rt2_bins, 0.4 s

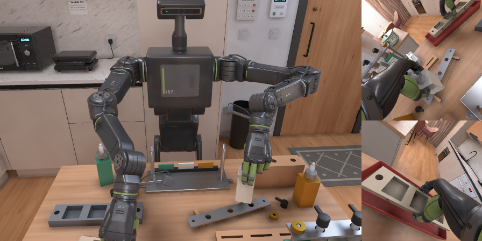R 740 -153 71, 6 -1 -100, 98 -19 6, 61, tips 14 7 125, 24 82 125, 6 82 126, -10 43 56, -22 42 51. L 539 191 140, -1 0 -100, -96 30 1, 44, tips 16 -16 124, 24 -74 125, 7 -75 125, -10 -43 56, -22 -42 50. Base. Camera 1160 -41 664, -88 4 -47, 4 100 0

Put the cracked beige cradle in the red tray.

0 128 128 101 128 128 128 133 128 128 128 128 128 128 128 128 128 128 128 128 128 128 128 128 128 128 128 128 128 178 128 128 128 128 128 128 128 128 128 128 128 128 128 128 128 128 128 128
